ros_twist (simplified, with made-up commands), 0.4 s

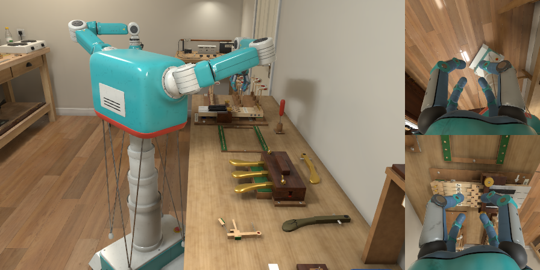R 487 -179 1039, 0 1 -100, -6 100 1, 45, tips 0 -29 123, 29 0 123, 0 29 123, -29 0 123. L 301 443 1069, 1 0 -100, 96 -27 1, 36, tips 0 25 123, 25 0 123, 0 -24 123, -25 0 123. Base. Camera -738 -1110 1460, 66 63 -41, 70 -71 2

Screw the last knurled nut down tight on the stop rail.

right_twist: {linear: {x: -0.096, y: -0.256, z: 0.041}, angular: {x: 0.00, y: 0.00, z: 0.04}}
right_gripper: {position: 0.046}
right_thumb: {thumb_x: 0.000, thumb_y: 0.000, thumb_z: 0.000}
right_index: {index_x: 0.000, index_y: 0.000, index_z: 0.000}
right_middle: {middle_x: 0.000, middle_y: 0.000, middle_z: 0.000}
right_ring: {ring_x: 0.000, ring_y: 0.000, ring_z: 0.000}
left_twist: {linear: {x: 0.000, y: 0.000, z: 0.000}, angular: {x: 0.00, y: 0.00, z: 0.00}}
left_gripper: {position: 0.036}
left_thumb: {thumb_x: 0.000, thumb_y: 0.000, thumb_z: 0.000}
left_index: {index_x: 0.000, index_y: 0.000, index_z: 0.000}
left_middle: {middle_x: 0.000, middle_y: 0.000, middle_z: 0.000}
left_ring: {ring_x: 0.000, ring_y: 0.000, ring_z: 0.000}
cmd_vel: {linear: {x: 0.000, y: 0.000}, angular: {z: 0.000}}
